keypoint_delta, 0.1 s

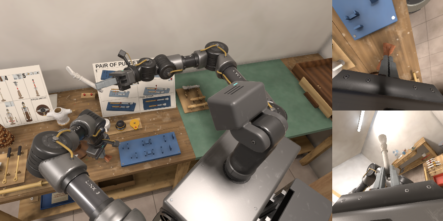R -210 591 548, -77 -16 -61, -58 58 58, 14. L -253 991 476, 1 100 0, -35 0 -94, 2. Base. Camera 1047, 4 80 60, 100 -5 0

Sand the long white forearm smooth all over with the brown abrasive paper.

R500500500493508508509492492 L501527500501500506497500497 B500500500
